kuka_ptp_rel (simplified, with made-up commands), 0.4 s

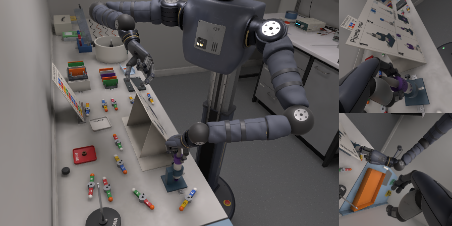R joints 79 61 -76 132 83 -42 -69, 461 -84 446, 77 28 -58, -46 87 -19, 37, tips 15 20 124, 24 72 126, 6 73 125, -10 40 66, -22 39 60. L joints 50 41 -80 98 90 -56 -62, 407 88 147, 1 1 -100, 27 96 1, 28, tips 15 -25 124, 24 -69 126, 6 -68 125, -10 -42 56, -22 -42 51. Torso joints 903. Base. Camera 1081 496 902, -68 -47 -57, -60 80 6

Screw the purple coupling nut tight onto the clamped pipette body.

R: PTP_REL {A1 -0.04, A2 0.14, A3 0.00, A4 0.14, A5 -0.03, A6 0.06, A7 0.00}
R: GRIP(37.0)
L: PTP_REL {A1 7.29, A2 -13.48, A3 -5.28, A4 -14.73, A5 6.44, A6 -26.13, A7 -39.51}
L: GRIP(13.1)
L: SET_thumb({thumb_x -0.2, thumb_y -2.0, thumb_z -1.1})
L: SET_ring({ring_x -0.9, ring_y -1.5, ring_z -0.2})
